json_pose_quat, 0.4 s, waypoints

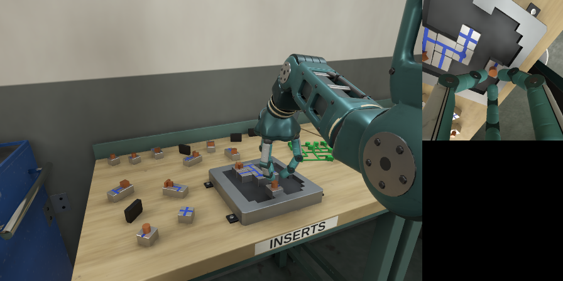R 401 -47 88, 0 -1 -100, -100 -6 0, 20, tips 0 -18 152, 16 9 152, -16 9 152. Base. Camera -46 223 366, 91 -23 -36, -27 -96 -5
{"arm": {"position": [0.401, -0.047, 0.088], "rotation": [0.004, 0.730, -0.684, 0.003], "gripper": 0.020, "thumb": [0.000, -0.018, 0.152], "index": [0.016, 0.009, 0.152], "middle": [-0.016, 0.009, 0.152]}, "base": [0.000, 0.000, 0.000]}

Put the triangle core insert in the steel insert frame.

{"arm": {"position": [0.403, -0.047, 0.087], "thumb": [0.000, -0.019, 0.152], "middle": [-0.015, 0.009, 0.152]}, "base": [0.060, 0.000, 0.000]}
